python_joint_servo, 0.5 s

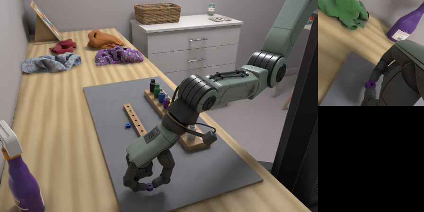R joints -26 35 67 -16 -67 30, 750 297 25, 1 5 -100, 100 -3 1, 3, tips 22 40 128, 24 72 130, 8 52 80, -13 49 71. Torso joints 617. Camera 867 746 512, -26 -83 -48, -95 30 0
arm.servo_j([-0.458, 0.611, 1.162, -0.271, -1.172, 0.530])
arm.gripper.move(0.003)
arm.move_thumb(0.022, 0.040, 0.128)
arm.move_index(0.024, 0.072, 0.130)
arm.move_middle(0.008, 0.052, 0.080)
arm.move_ring(-0.013, 0.049, 0.071)
torso.move(0.617)

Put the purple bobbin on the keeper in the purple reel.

arm.servo_j([-0.320, 0.416, 1.599, -0.170, -1.382, 0.339])
arm.gripper.move(0.000)
arm.move_thumb(0.023, 0.045, 0.127)
arm.move_index(0.025, 0.066, 0.128)
arm.move_middle(0.008, 0.053, 0.077)
arm.move_ring(-0.013, 0.052, 0.068)
